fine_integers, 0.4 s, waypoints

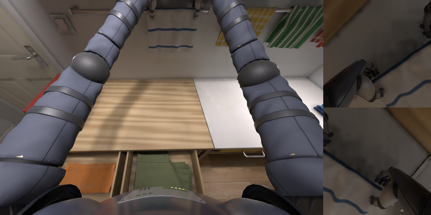R 842 -167 607, 61 0 -79, 79 1 61, 43, tips 15 18 125, 21 76 126, 4 76 125, -12 76 122, -27 78 109. L 839 47 605, 61 1 -79, -79 -1 -61, 42, tips 15 -19 124, 21 -76 125, 4 -76 125, -13 -76 122, -28 -78 109. Base. Head 0 52. Camera 126 0 732, 61 0 -79, 0 -100 0
84244,-16710,60713,18319,18509,6328,4264,1524,1801,12458,2107,7561,12556,395,7569,12543,-1242,7608,12156,-2708,7767,10929,83880,4673,60514,-18526,18322,-6257,4160,1484,-1936,12393,2104,-7603,12530,434,-7588,12510,-1258,-7577,12183,-2784,-7817,10925,0,0,0,9,9081

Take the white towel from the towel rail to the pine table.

84247,-16567,60801,18307,18506,6335,4288,1511,1870,12456,2112,7600,12556,392,7618,12548,-1246,7550,12153,-2713,7747,10931,83897,4671,60485,-18520,18319,-6270,4256,1489,-1826,12391,2102,-7527,12608,355,-7585,12510,-1261,-7556,12180,-2710,-7849,10922,-1,0,5,4,9082
